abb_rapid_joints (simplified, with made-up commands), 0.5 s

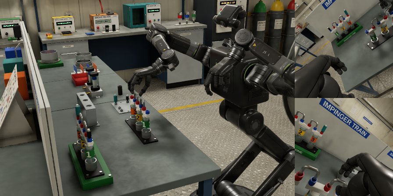R joints 122 23 -108 113 49 -80 106, 541 -40 185, 41 2 -91, 90 -13 41, 26, tips 15 25 125, 24 66 126, 6 67 125, -10 41 62, -22 40 56. L joints 134 77 -79 136 100 -99 60, 309 275 256, 0 0 -100, -100 0 0, 56, tips 15 -11 125, 24 -82 125, 7 -82 125, -10 -40 66, -21 -39 60. Torso joints 253. Base. Camera 1013 1321 706, -34 -87 -36, -93 37 -3
T_ROB_R: MoveAbsJ [122.2,23.4,-108.1,112.9,49.0,-79.9,106.3], v10, fine, tool0;
T_ROB_R: g_MoveTo 26.4;
T_ROB_R: Set_thumb [14.5,24.8,124.7];
T_ROB_R: Set_index [23.8,65.8,125.7];
T_ROB_R: Set_middle [6.3,66.7,125.1];
T_ROB_R: Set_ring [-9.7,40.7,62.4];
T_ROB_R: Set_little [-21.8,40.1,56.3];
T_ROB_L: MoveAbsJ [133.9,76.8,-79.2,136.3,100.1,-98.9,60.2], v10, fine, tool0;
T_ROB_L: g_MoveTo 56.1;
T_ROB_L: Set_thumb [15.2,-10.9,124.6];
T_ROB_L: Set_index [24.2,-82.4,125.4];
T_ROB_L: Set_middle [6.7,-81.7,124.8];
T_ROB_L: Set_ring [-10.2,-40.2,65.8];
T_ROB_L: Set_little [-21.3,-38.9,59.6];
Set_torso [253.3];
Set_base [0.0,0.0,0.0];

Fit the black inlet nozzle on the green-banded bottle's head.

T_ROB_R: MoveAbsJ [126.1,27.6,-105.7,112.6,57.5,-78.2,98.9], v80, fine, tool0;
T_ROB_R: g_MoveTo 36.8;
T_ROB_R: Set_thumb [14.8,20.1,124.1];
T_ROB_R: Set_index [23.7,72.7,125.2];
T_ROB_R: Set_middle [6.3,72.7,125.0];
T_ROB_R: Set_ring [-9.7,40.7,65.4];
T_ROB_R: Set_little [-21.7,40.1,58.0];
T_ROB_L: MoveAbsJ [134.0,76.7,-79.2,136.2,100.2,-99.0,60.3], v10, fine, tool0;
T_ROB_L: g_MoveTo 56.5;
T_ROB_L: Set_thumb [15.2,-11.0,124.6];
T_ROB_L: Set_index [24.2,-83.1,125.3];
T_ROB_L: Set_middle [6.7,-81.8,124.9];
T_ROB_L: Set_ring [-10.3,-40.2,65.0];
T_ROB_L: Set_little [-21.0,-38.8,59.7];
Set_base [0.2,-0.1,0.0];
